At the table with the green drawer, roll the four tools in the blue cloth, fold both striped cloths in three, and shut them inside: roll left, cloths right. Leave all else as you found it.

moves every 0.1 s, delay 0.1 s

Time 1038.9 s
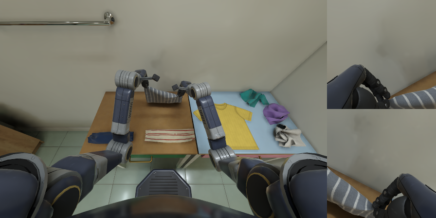C555 R526629370479596518504482598000t515535625i524545624m507548625r490543556l478542551e563626274 L475610370510596525503525403000t515466624i524453625m506453624r490457556l478458551e452624281 E500554

R499510480497499499500 L500509480496500500500
R499511481 L500510481496500500500
R500511481498500500500 L500512481497500500500
R500512482497500500500 L500512482497501500500
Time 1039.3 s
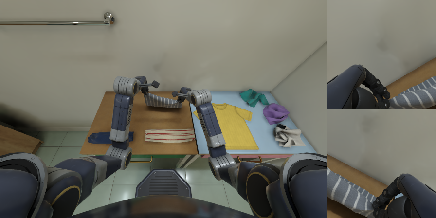C555 R526634361480597514503486599000t515535625i524545624m507548625r490543556l478542551e561630266 L475614361510598520502519402000t515466624i524453625m506453624r490457556l478458551e452626276 E500554

R500512483497499500500 L500512483496501500500
R500511484 L499510484497500500500
R500507488499500500500 L500508488498500500500
R500504492499500500500 L500504492
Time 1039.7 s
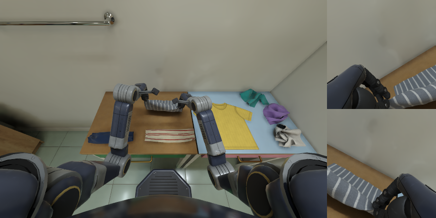C554 R526639354479597511502490599000t515536625i524545624m507548625r490543556l478542551e560632259 L475620354511598515502515401000t515466624i524453625m506453624r490457556l478458551e451629269 E500554

R500502496 L500502496499500500500
hold
hold
hold
